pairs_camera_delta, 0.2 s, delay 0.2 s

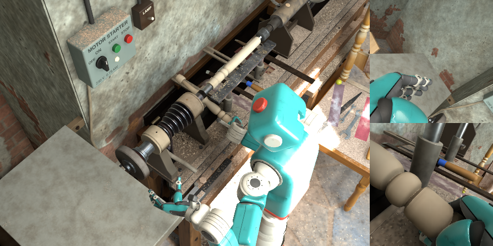R 170 5 1702, -39 20 90, 62 -67 42, 0, tips 11 29 77, 14 34 80, 3 29 78, -8 41 78, -18 39 71. L -48 153 1043, -30 -76 58, 88 -45 -13, 63, tips 10 8 81, 14 -69 82, 3 -70 83, -8 -70 80, -19 -69 68. Camera 1409, -2 -58 -81

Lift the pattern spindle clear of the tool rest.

R: position x=+1 y=-1 z=-2 rotation rx=+0.1 ry=-0.2 rz=+0.1 thumb thumb_x=+0 thumb_y=+11 thumb_z=-4 index index_x=-1 index_y=-12 index_z=-6 middle middle_x=+0 middle_y=+2 middle_z=+1 ring ring_x=+0 ring_y=-1 ring_z=+1 little little_x=+1 little_y=-1 little_z=+0 | L: position x=+0 y=+0 z=+0 rotation rx=+0.0 ry=-0.1 rz=+0.1
